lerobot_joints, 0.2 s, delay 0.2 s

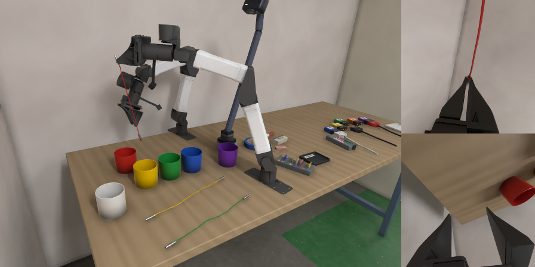R joints -7 -15 119 48 82 9, 339 -303 123, 47 8 -88, 19 96 19, 75. L joints 48 21 53 13 95 3, 455 -121 447, 73 -68 5, 69 73 -6, 8. Camera 843 819 583, -59 -71 -39, -78 63 2
{"right_j1.pos": -6.9, "right_j2.pos": -15.0, "right_j3.pos": 119.4, "right_j4.pos": 48.1, "right_j5.pos": 82.0, "right_j6.pos": 9.2, "right_grip.pos": 100, "left_j1.pos": 48.0, "left_j2.pos": 20.6, "left_j3.pos": 53.3, "left_j4.pos": 12.9, "left_j5.pos": 94.7, "left_j6.pos": 2.9, "left_grip.pos": 10}

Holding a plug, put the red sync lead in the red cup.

{"right_j1.pos": -6.9, "right_j2.pos": -15.0, "right_j3.pos": 119.4, "right_j4.pos": 48.1, "right_j5.pos": 82.0, "right_j6.pos": 9.2, "right_grip.pos": 100, "left_j1.pos": 48.1, "left_j2.pos": 24.9, "left_j3.pos": 47.7, "left_j4.pos": 13.5, "left_j5.pos": 94.0, "left_j6.pos": 2.9, "left_grip.pos": 0}
